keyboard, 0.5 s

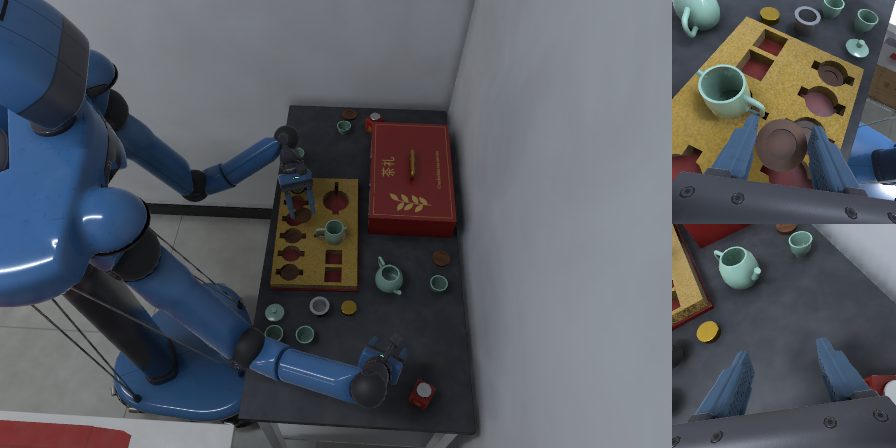R 124 1197 442, 28 71 65, 91 1 -40, 67. L -108 1209 874, 19 71 -68, -96 0 -27, 53. Base. Camera 1313, 0 82 57, 100 1 0

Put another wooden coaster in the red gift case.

R> d76 f2 s74 e7 L> a31 f27 s90 e15 x10
